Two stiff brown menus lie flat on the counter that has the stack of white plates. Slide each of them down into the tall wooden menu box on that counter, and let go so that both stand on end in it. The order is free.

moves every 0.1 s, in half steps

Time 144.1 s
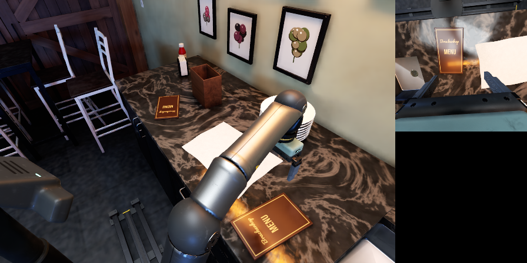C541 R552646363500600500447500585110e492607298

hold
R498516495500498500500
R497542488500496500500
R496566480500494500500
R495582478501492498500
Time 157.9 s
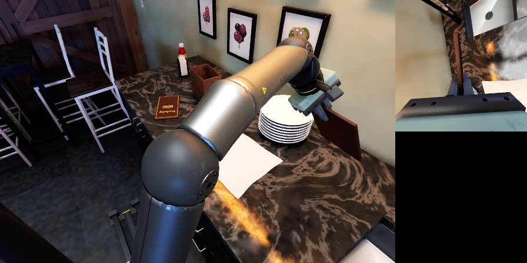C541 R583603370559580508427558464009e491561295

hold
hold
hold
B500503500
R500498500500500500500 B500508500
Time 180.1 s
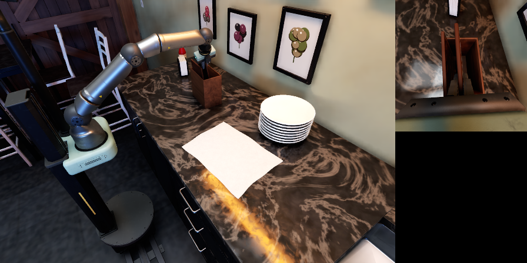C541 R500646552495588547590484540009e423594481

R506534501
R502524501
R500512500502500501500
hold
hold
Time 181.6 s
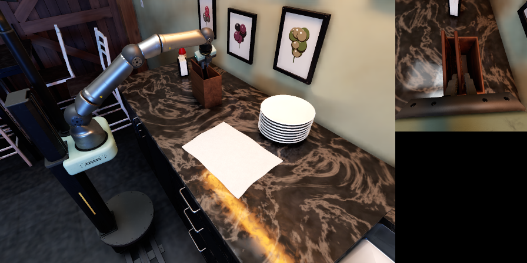C541 R499642550494588547590485541017e424595480

R494430484
R498458490
R499486497
hold
hold
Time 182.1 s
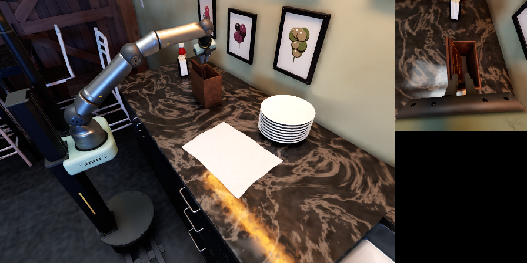C541 R499634549494588547590485541017e423593480

R474484485500500500540
R447468468500500500540
R428458457500500500540
R428464457499500502540
R434468462499500502538
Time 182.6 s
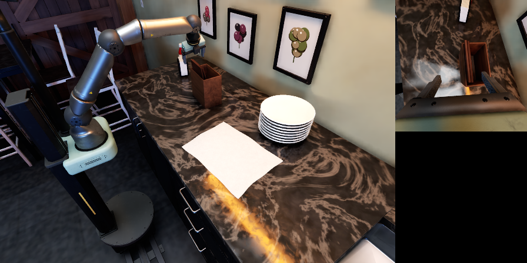C541 R484626539494588547590485540109e409576471

R443472466
R469486481
R492496494
hold
hold
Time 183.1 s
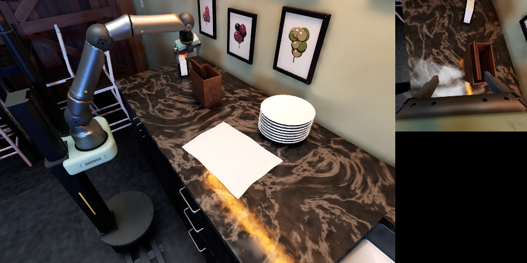C541 R478623536493588547590486540110e401569467

hold
hold
hold
hold
hold
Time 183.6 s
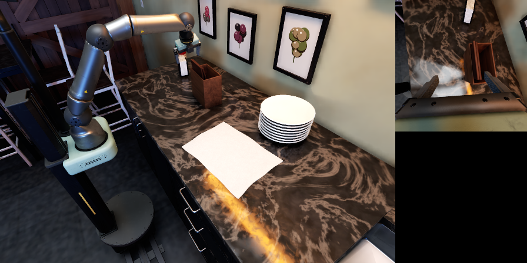C541 R478623536493588547590486541110e401570467

hold
hold
hold
hold
hold
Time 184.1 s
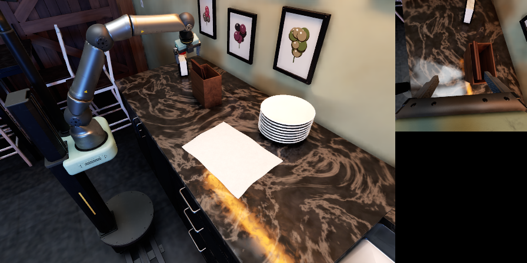C541 R478623536493588547590486541110e401570467

done
